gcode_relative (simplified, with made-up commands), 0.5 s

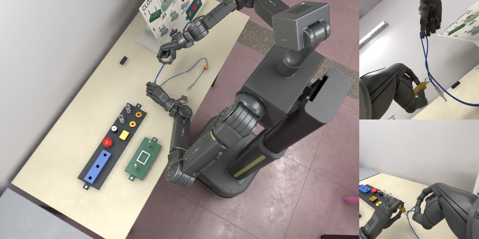R 468 99 166, -22 63 -74, 95 33 0, 0, tips 15 33 91, 18 42 92, 6 38 53, -8 36 47, -18 35 43. L 481 193 71, 88 3 -47, -47 -2 -88, 5, tips 15 -26 90, 15 -50 92, 6 -38 53, -8 -36 47, -18 -35 43. Base. Camera 80 643 1292, 15 -32 -94, -79 -60 8

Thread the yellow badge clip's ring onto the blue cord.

T1 G91 G1 X15.9 Y5.2 Z-12.5 A0.6 B0.5 C-1.3 S0.1
T2 G91 G1 X3.1 Y3.0 Z-8.3 A-0.1 B3.6 C-0.5 S0.0
